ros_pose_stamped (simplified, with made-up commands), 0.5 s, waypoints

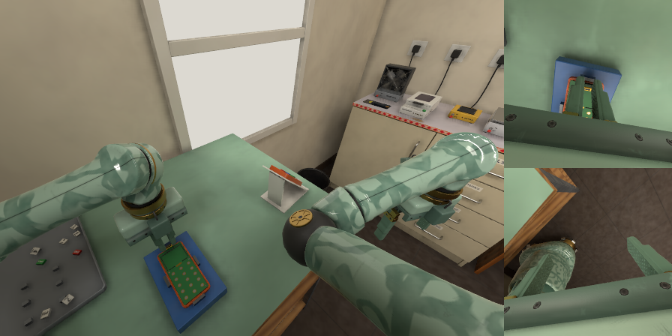R 402 -424 47, 0 0 -100, 2 -100 0, 110. L 481 113 53, 0 0 -100, 48 -88 0, 13. Base. Camera 204 -18 461, 75 -17 -63, -21 -98 0
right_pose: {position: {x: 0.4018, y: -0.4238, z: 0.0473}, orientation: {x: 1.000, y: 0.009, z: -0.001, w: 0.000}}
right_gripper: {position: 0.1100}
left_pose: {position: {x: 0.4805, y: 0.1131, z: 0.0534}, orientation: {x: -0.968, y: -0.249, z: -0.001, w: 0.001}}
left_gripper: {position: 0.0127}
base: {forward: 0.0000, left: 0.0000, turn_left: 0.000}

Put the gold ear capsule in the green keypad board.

right_pose: {position: {x: 0.4016, y: -0.4237, z: 0.0474}, orientation: {x: 1.000, y: 0.009, z: -0.001, w: 0.000}}
left_pose: {position: {x: 0.4805, y: 0.1142, z: 0.0509}, orientation: {x: -0.968, y: -0.249, z: 0.011, w: -0.003}}
left_gripper: {position: 0.0000}
base: {forward: -0.0001, left: 0.0001, turn_left: 0.000}
